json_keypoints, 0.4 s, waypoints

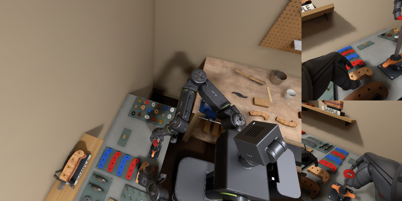R 459 -39 180, 7 42 -90, 100 -9 3, 14, tips 13 21 104, 13 57 105, 6 38 53, -9 36 47, -18 35 42. L 474 123 84, 0 -40 -92, -99 12 -5, 24, tips 13 -14 104, 13 -64 106, 6 -36 62, -8 -34 55, -18 -33 50. Base. Camera 409 237 1122, 14 -50 -86, -97 -25 -1
{"right": {"points": [451.6, -89.8, 288.6, 442.6, -37.5, 179.6, 476.3, -40.7, 180.5], "thumb": [12.7, 21.2, 104.1], "index": [12.6, 57.3, 105.0], "middle": [5.5, 38.1, 52.5], "ring": [-8.6, 35.7, 47.1], "little": [-18.2, 35.3, 42.4]}, "left": {"points": [474.6, 170.8, 193.6, 452.7, 125.4, 82.5, 496.1, 120.0, 84.8], "thumb": [12.7, -14.1, 104.1], "index": [12.9, -64.5, 105.7], "middle": [5.6, -36.3, 62.0], "ring": [-8.1, -33.8, 55.4], "little": [-18.3, -33.1, 49.8]}, "base": [0.0, 0.0, 0.000]}

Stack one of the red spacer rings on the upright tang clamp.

{"right": {"points": [452.1, -90.0, 223.3, 449.9, -38.3, 114.5, 469.8, -40.2, 115.1], "thumb": [13.8, 34.9, 100.4], "index": [14.6, 44.1, 101.2], "middle": [5.5, 38.1, 52.4], "ring": [-8.9, 35.0, 47.9], "little": [-17.7, 34.8, 42.7]}, "left": {"points": [474.6, 170.6, 193.7, 452.7, 125.3, 82.6, 496.1, 120.0, 84.8], "thumb": [12.6, -14.1, 104.1], "index": [12.8, -64.6, 105.7], "middle": [5.6, -36.5, 61.7], "ring": [-8.1, -33.8, 54.7], "little": [-18.2, -33.1, 49.9]}, "base": [-0.1, -0.1, 0.000]}
